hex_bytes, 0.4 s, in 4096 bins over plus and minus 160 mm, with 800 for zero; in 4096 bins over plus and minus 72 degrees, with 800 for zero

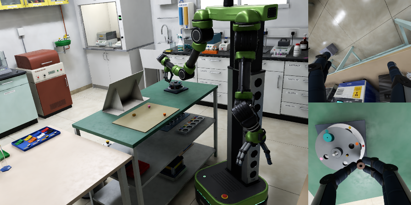R 74 734 2373, 0 100 0, -74 -1 -67, 11, tips 0 -14 145, 12 14 146, -12 14 146. L 384 721 984, -12 93 -35, 97 19 16, 126, tips 0 75 145, 12 -74 147, -12 -74 147. Base. Camera 848, -4 37 93, 100 9 0

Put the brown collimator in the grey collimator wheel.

7A46AF85B8007F9846FFF8008078018007EC7FA8007F47FF8048007FB800800800000800800800800800800800800800800800800
